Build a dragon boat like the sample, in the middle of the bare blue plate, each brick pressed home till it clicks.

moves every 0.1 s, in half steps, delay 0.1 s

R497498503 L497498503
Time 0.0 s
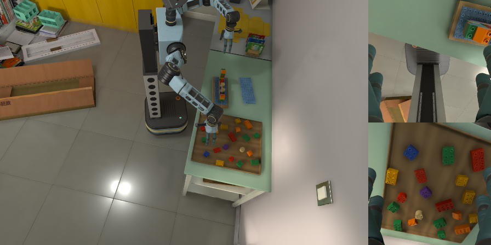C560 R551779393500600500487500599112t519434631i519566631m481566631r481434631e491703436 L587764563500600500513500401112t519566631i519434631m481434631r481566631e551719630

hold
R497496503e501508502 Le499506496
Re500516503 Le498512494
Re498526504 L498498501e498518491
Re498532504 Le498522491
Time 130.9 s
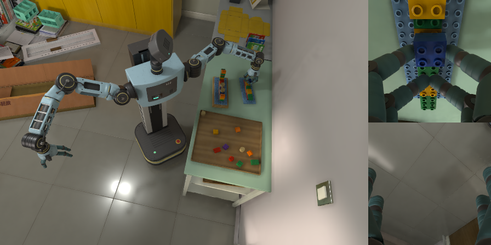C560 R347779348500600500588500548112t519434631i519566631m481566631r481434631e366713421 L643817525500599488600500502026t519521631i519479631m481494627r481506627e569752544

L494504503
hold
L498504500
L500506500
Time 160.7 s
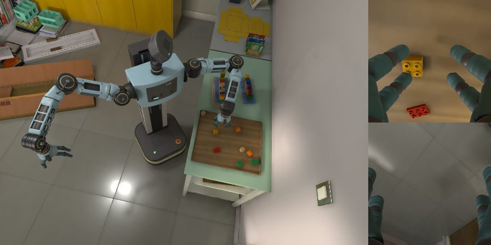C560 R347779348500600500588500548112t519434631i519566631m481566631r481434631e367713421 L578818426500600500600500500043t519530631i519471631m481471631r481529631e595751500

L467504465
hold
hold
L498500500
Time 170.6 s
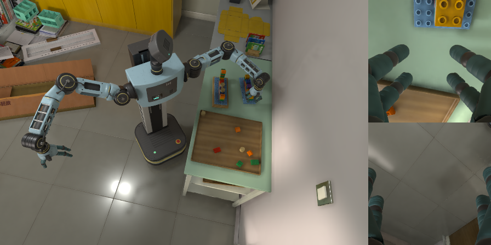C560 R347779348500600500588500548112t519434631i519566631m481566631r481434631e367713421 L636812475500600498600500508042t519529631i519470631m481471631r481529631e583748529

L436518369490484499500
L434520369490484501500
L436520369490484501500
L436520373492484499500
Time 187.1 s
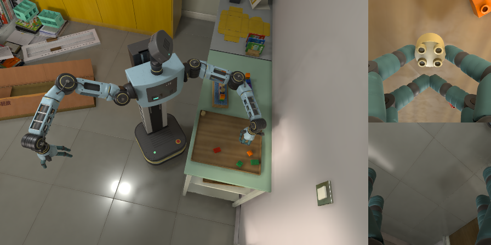C560 R347779348500600500588500548112t519434631i519566631m481566631r481434631e367713421 L616817407488599500501500400025t519521630i519480631m481495626r481506626e596752480

L528488632500448502500i500526489
L528490632500450502500t500484495i500525490m500509496r500491496
L528492632502448502500t500485495i500524490m500508496r500492496
L528492632502450502500t500486496i500523491r500493497
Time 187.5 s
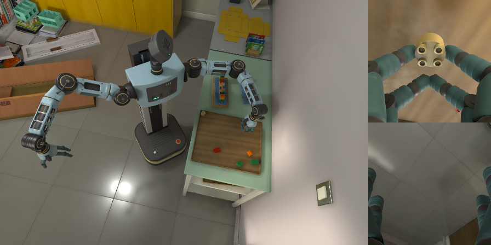C560 R347779348500600500588500548112t519434631i519566631m481566631r481434631e367713421 L622814430489599495532499405025t519521630i519480631m481494627r481506627e595750501

L528490632502450502500m500507497r500494497
L528490632502450500500t500487496i500522491m500506497
L528490632500450500500i500521492
L528490632500450500500t500488496m500505497r500495497
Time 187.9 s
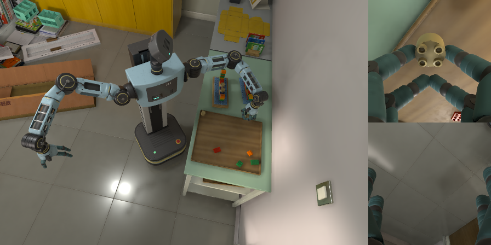C560 R347779348500600500588500548112t519434631i519566631m481566631r481434631e367713421 L626813449490599493555500416026t519522631i519480631m481494627r481506627e590749519

Re500500502 L528490630500450502500m500505498r500496498e451502583
L526490630502450502500i500520493
L526490630502450502500i500520492r500495498
L526492630502450500500i500521492
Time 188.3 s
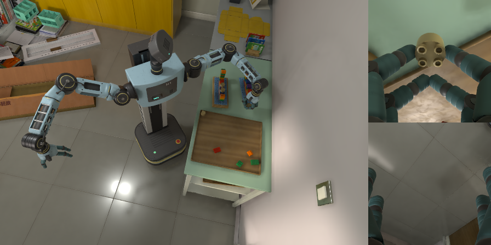C560 R347779348500600500588500548112t519434631i519566631m481566631r481434631e367713421 L630811470492599490576500435026t519522631i519479631m481494627r481506627e582749532

L528490630502450500500
L528490630502450500500
L528490630500450500500
L528490628500450500500e459500538
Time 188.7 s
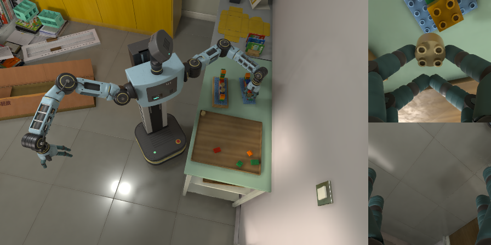C560 R347779348500600500588500548112t519434631i519566631m481566631r481434631e367713421 L636810493495599488593500462026t519522631i519480631m481494627r481506627e574749540

L528492628502450500500e465502531
L528492626502450500500e470504521
L525496620502452500500t500489497i500520493m500504498r500496498e478502518
L522500606502462500500e485500511
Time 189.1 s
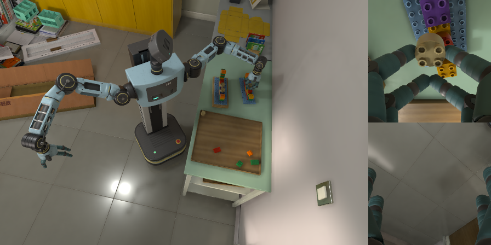C560 R347779348500600500588500548112t519434631i519566631m481566631r481434631e367713421 L640808514498599487599500490026t519522631i519479631m481494627r481506627e569749544

L518506587502472500500e490502505
L511512557502484500500
L507518532
L503518512
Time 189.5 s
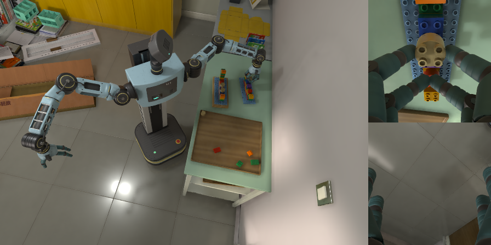C560 R347779348500600500588500548112t519434631i519566631m481566631r481434631e367713421 L642810525499599488600501502026t519522631i519480631m481494627r481506627e568749545

L502514504
hold
hold
hold
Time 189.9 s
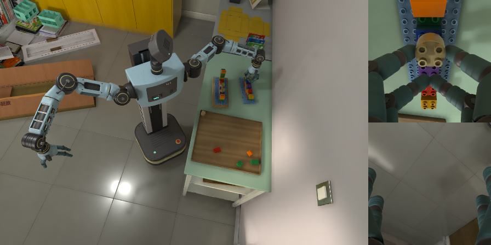C560 R347779348500600500588500548112t519434631i519566631m481566631r481434631e367713421 L643812526500599488600501502026t519522631i519480631m481494627r481506627e568750545

hold
Li500519493m500503499r500497499
Lt500489497
L498500498
Lm500503498
L498500498
hold
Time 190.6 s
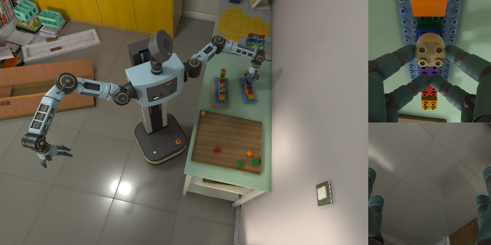C560 R347779348500600500588500548112t519434631i519566631m481566631r481434631e367713421 L643812525500599488600501502026t519522631i519480631m481494627r481507627e568750545

hold
L498502498500498500500
L498504498
L498506498
L498508498
L500510498
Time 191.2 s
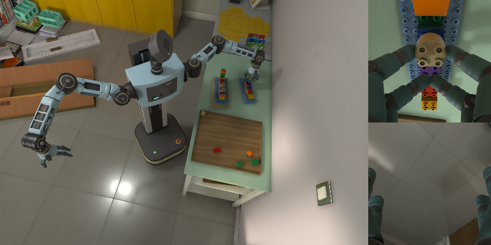C560 R347779348500600500588500548112t519434631i519566631m481566631r481434631e367713421 L642813525500599488600501503026t519522631i519480631m481493627r481507627e568750545

L500510500
L500510500
L500510500
hold
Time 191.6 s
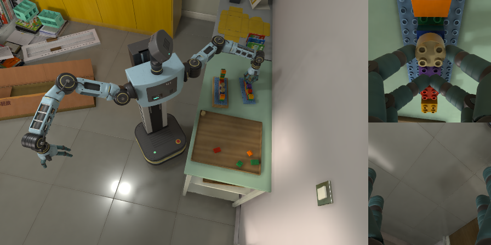C560 R347779348500600500588500548112t519434631i519566631m481566631r481434631e367713421 L642814525500599488600501503026t519522631i519480631m481493627r481507627e568750545

hold
hold
L500510500t500486496i500523490m500508496r500492496
L500516500t500477491i500535481m500519488r500481488
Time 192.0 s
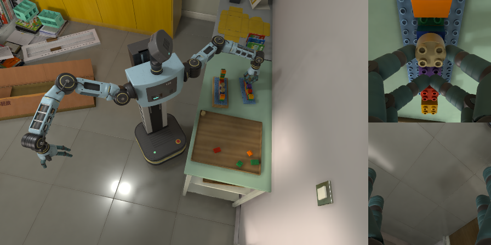C560 R346779348500600500588500548112t519434631i519566631m481566631r481434631e367713421 L642815525500599488600500503025t519522631i519480631m481494627r481506627e568750545

L500522500t500473488i500540476m500524484r500476484
L500524500
L500520500i500539476
hold
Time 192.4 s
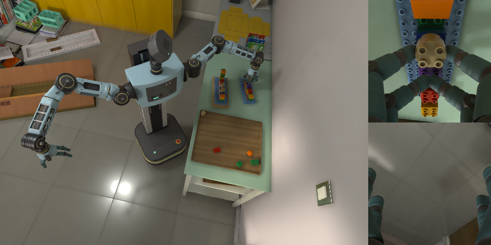C560 R346779348500600500588500548112t519434631i519566631m481566631r481434631e367713421 L642816525501599489600500503024t519522630i519481630m481495626r481505626e568750545

Lt500472487i500538477
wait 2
L500510500t500486495i500521491m500512493r500488493
L500502500t500500501i500501500m500499500r500501500
L500498500t500502500i500498500m500498500r500502500
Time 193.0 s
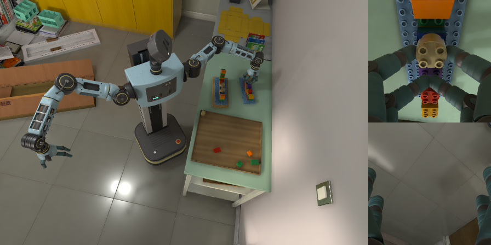C560 R346779348500600500588500548112t519434631i519566631m481566631r481434631e367713421 L642816525500599489600500503027t519523630i519480630m481493627r481506627e568750545

Lt500504500i500496500m500496500r500504500
L500496498t500508500i500492500m500485502r500515502
L498494498t500509500i500490500m500483503r500518503
L498484498t500503501i500494501m500484504r500517504
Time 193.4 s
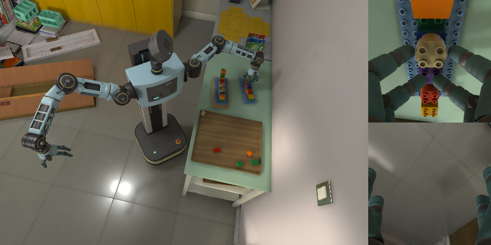C560 R347779348500600500588500548112t519434631i519566631m481566631r481434631e367713421 L642815525500599488600501503041t519530630i519473630m481483628r481517628e568750545

L498472498t500499501m500489503
L499458490r500506502e492498503
L496450476498502500500m500496500
L489456447498508498500m500498500r500502500
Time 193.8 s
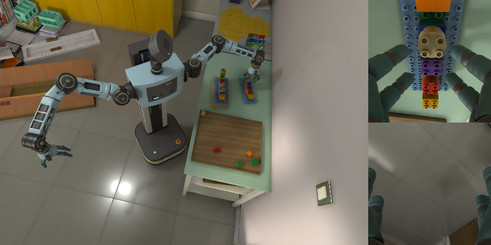C560 R347779348500600500588500548112t519434631i519566631m481566631r481434631e367713421 L642810523500599488600500503043t519530631i519470631m481472631r481528631e567749545

L484470417496514500500m500498500r500502500
L478488390496518500500
L476502374494522501500
L474512366494524501500e528506481
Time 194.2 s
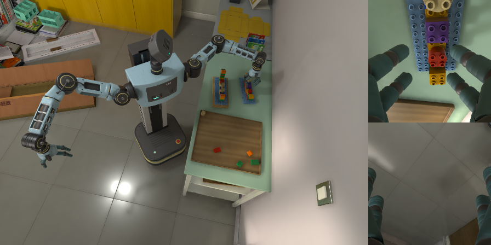C560 R347779348500600500588500548112t519434631i519566631m481566631r481434631e367713421 L639806508499599486600500494043t519529631i519470631m481471631r481529631e569748544

L474518364494524501500e534508473
L473520362494524501500e539508466
L473520362494524501500e545504460
L473520362494526501500e548502453
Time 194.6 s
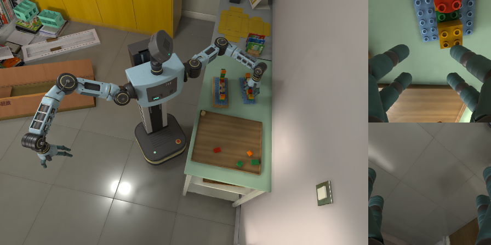C560 R347779348500600500588500548112t519434631i519566631m481566631r481434631e367713421 L635809485497599484598500481043t519529631i519470631m481471631r481529631e575749539

L472520364494526503500e549502443
L474520364492524503500e551502437
L474520364492524503500
L473518362492524501500
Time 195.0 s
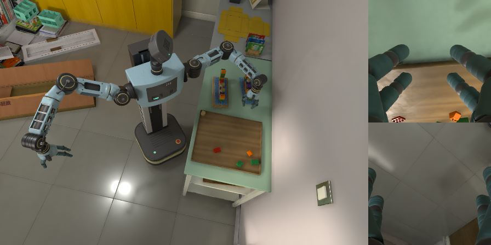C560 R347779348500600500588500548112t519434631i519566631m481566631r481434631e367713421 L631813463493598482594500467043t519529631i519470631m481471631r481529631e583749529

L474520364494524501500
L474518370494524501500
L475518378494522503500
L478514394494518503500
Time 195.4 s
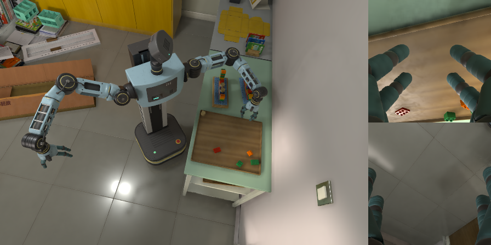C560 R347779348500600500588500548112t519434631i519566631m481566631r481434631e367713421 L626816441490597480589500454043t519529631i519470631m481471631r481529631e591750516

L482512411496514502500
L486508435
L490504457
L494502478498502498500
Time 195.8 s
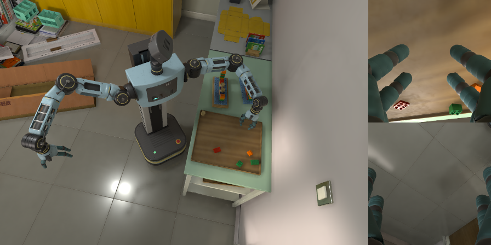C560 R347779348500600500588500548112t519434631i519566631m481566631r481434631e367713421 L624818428487597480586501449043t519529631i519470631m481471631r481529631e594751506

hold
hold
hold
hold
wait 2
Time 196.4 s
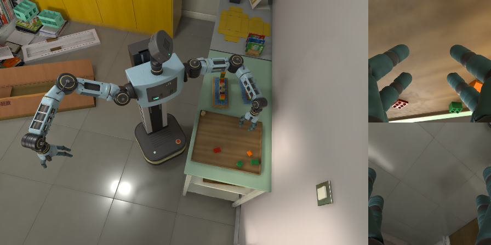C560 R347779348500600500588500548112t519434631i519566631m481566631r481434631e367713421 L624818427488597479586499449043t519529631i519470631m481471631r481529631e594751505

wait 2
B503498498
B513492490
B526484480
L499500494 B538476470
B546470464
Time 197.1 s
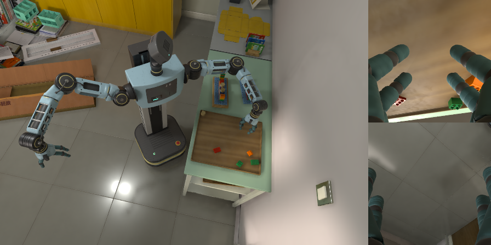C560 R340778345500600500590500544112t519434631i519566631m481566631r481434631e363713415 L620818410487597479583499444043t519529631i519470631m481471631r481529631e595751488

B549468462
B547470464
B540475469
B530481477
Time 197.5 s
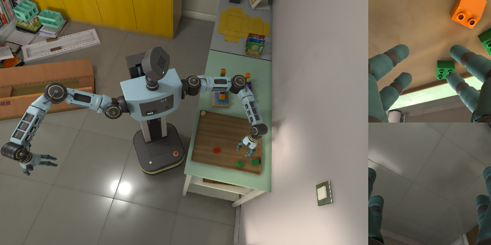C560 R326779334500600501594500535112t519434631i519566631m481566631r481434631e356713404 L612818373485597481577500437043t519529631i519470631m481471631r481529631e594751452

B516490487
hold
hold
hold
